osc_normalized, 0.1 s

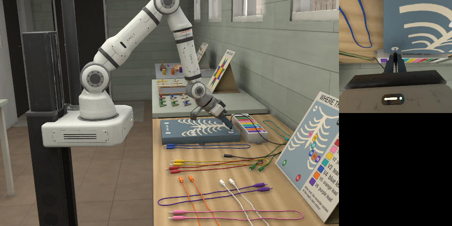R 593 150 874, 64 25 -73, -36 93 0, 10. Base. Camera 464 -1461 1312, -8 97 -23, 100 7 -3

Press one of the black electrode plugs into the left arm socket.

[0.000, 0.000, -0.021, 0.000, 0.000, 0.000, 1.00, 0.000, 0.000, 0.000]
